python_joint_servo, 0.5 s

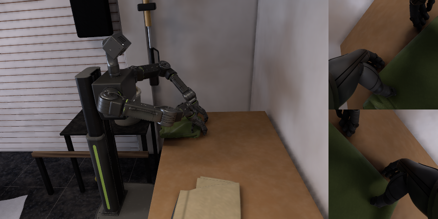R joints 72 -3 -101 72 44 -70 85, 511 126 17, -13 -1 -99, 99 7 -13, 62, tips 13 2 104, 18 76 106, 3 77 105, -10 77 102, -23 78 91. L joints 84 59 -115 102 51 -41 58, 518 274 20, -13 2 -99, -98 13 13, 62, tips 12 -2 105, 17 -77 106, 4 -77 105, -11 -77 102, -23 -79 90. Torso joints 697. Base. Camera 565 -1321 888, -16 89 -43, 99 14 -8
right.servo_j([1.253, -0.059, -1.766, 1.264, 0.776, -1.221, 1.477])
right.gripper.move(0.062)
right.move_thumb(0.013, 0.002, 0.104)
right.move_index(0.018, 0.076, 0.106)
right.move_middle(0.003, 0.077, 0.105)
right.move_ring(-0.010, 0.077, 0.102)
right.move_little(-0.023, 0.078, 0.091)
left.servo_j([1.465, 1.023, -2.014, 1.777, 0.886, -0.709, 1.006])
left.gripper.move(0.062)
left.move_thumb(0.012, -0.002, 0.105)
left.move_index(0.017, -0.077, 0.106)
left.move_middle(0.004, -0.077, 0.105)
left.move_ring(-0.011, -0.077, 0.102)
left.move_little(-0.023, -0.079, 0.090)
torso.move(0.697)
base.move(0.000, 0.000, 0.000)

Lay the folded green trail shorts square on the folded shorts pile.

right.servo_j([1.248, -0.054, -1.770, 1.286, 0.768, -1.232, 1.492])
right.gripper.move(0.016)
right.move_thumb(0.015, 0.037, 0.099)
right.move_index(0.018, 0.058, 0.105)
right.move_middle(0.003, 0.064, 0.105)
right.move_ring(-0.010, 0.067, 0.102)
right.move_little(-0.023, 0.069, 0.092)
left.servo_j([1.459, 1.037, -2.014, 1.795, 0.869, -0.711, 1.016])
left.gripper.move(0.048)
left.move_thumb(0.013, -0.010, 0.105)
left.move_index(0.017, -0.071, 0.106)
left.move_middle(0.004, -0.070, 0.105)
left.move_ring(-0.010, -0.068, 0.102)
left.move_little(-0.023, -0.071, 0.091)
